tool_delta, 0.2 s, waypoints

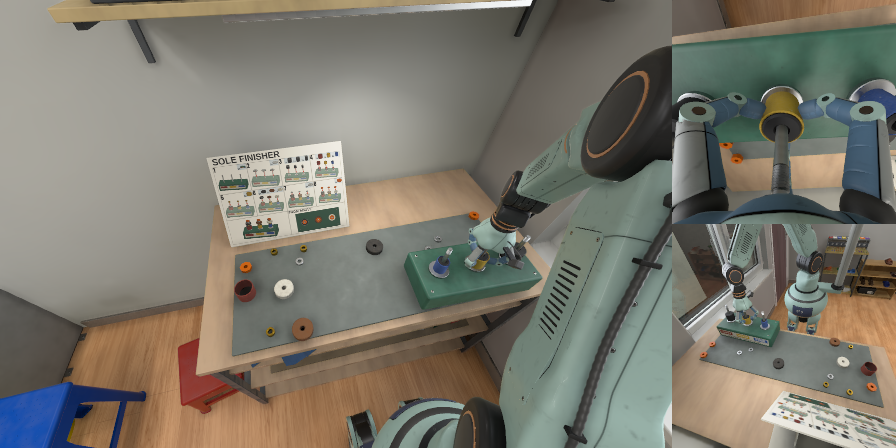R 394 614 396, 0 100 0, -91 0 40, 38, tips 0 -30 131, 23 12 131, -22 11 131. Base. Camera 1534, 0 76 65, 100 0 0

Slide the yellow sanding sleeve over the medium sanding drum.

R500500509500501500486t500506499i490495495m509496496
